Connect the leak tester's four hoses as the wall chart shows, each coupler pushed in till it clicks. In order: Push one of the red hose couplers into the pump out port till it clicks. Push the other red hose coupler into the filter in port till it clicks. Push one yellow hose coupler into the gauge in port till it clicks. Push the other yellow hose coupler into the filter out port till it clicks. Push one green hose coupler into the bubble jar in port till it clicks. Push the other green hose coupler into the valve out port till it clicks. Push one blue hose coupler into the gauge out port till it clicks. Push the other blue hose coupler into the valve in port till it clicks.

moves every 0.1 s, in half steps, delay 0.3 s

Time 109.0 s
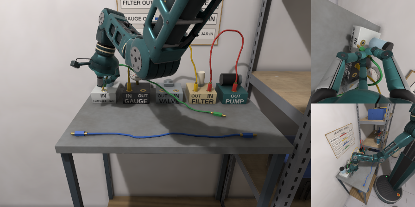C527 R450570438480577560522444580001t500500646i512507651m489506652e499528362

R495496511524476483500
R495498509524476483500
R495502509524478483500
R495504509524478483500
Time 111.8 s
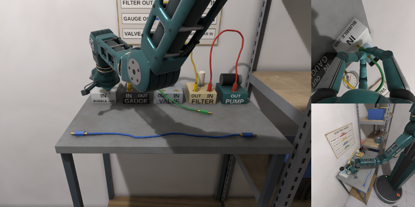C527 R448575444471556578475417551001t500501645i512507651m489506652e498532355

hold
hold
hold
R500512500t500503499i482489488m519489487
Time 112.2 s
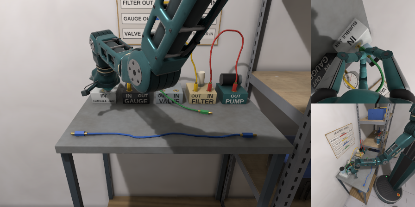C527 R448576444471556578475417550001t500501645i512507651m489506652e498532355

R500518500t500501499i484491489m517490488
R500520500t500500501i485491491m516491490
R500518500i486492491m515491490
R500512500t500496502i490494494m511494493
R500506500t500488505i497498498m502499498
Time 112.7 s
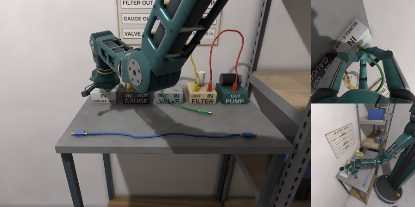C527 R448577444471556578475417550001t500501645i512507651m489506652e498532354

R500502500t500483506i503502501m496502501
R500500500t500486505m495503501
Ri504502501m495503501
R498494502498500500500t500497501i502501501m497502501
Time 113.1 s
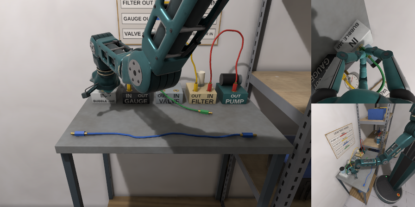C527 R448578444471556578475417550003t500497648i512507651m489506652e498533354

R499486504486502498500m499500500
R497478508473504493500
R493474511467504492500
R493478511467502490500
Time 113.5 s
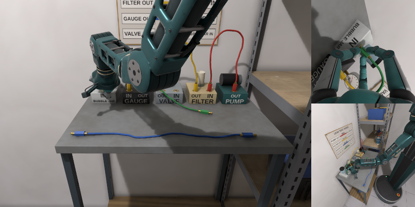C527 R448577444471557577475418551019t500483652i516509652m484509653e498532355

R495480511467502490500
R497482508469504492500
R499488504479504494500
hold
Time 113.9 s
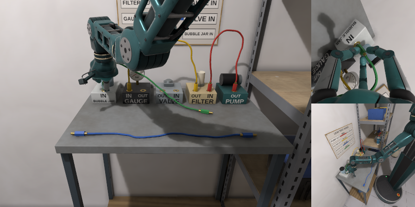C527 R447573446477573564472432568019t500482653i516509653m484509652e492522366

Rm501500500
Rt500503500i497498500m503499500
Rt500506500i495497500m504498500
Rm504498500
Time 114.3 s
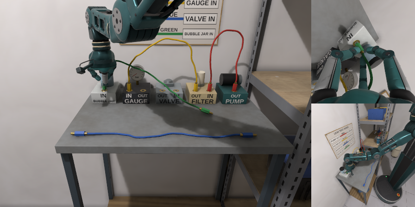C527 R447571447481583552471444578019t500482653i516509653m484509652e488511374

Rt500501500i495497500m505497500
Ri495497499
Ri495497499m506497499
Rt500500499i495497500m506496499
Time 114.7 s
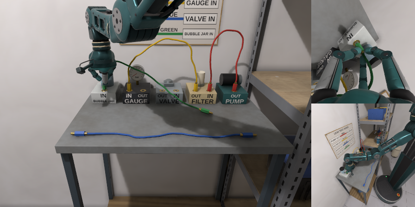C527 R447571446481583552471444578012t500486653i512507653m486508653e488511374

Ri499500500m506496499
Rt500505498i495497497m507496496
Rt500508497i492495494m510494494
hold
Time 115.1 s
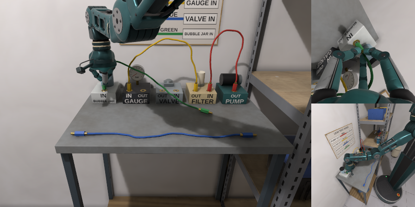C527 R447571446481583553471444578009t500485653i509505653m489507654e488511374

hold
hold
R500504500
hold
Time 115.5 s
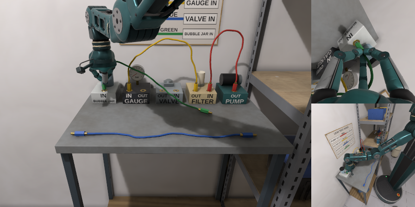C527 R447571446481583552471444578004t500490651i508505653m489506653e488511374

R500508500
R500512500
R502516498
R502520498
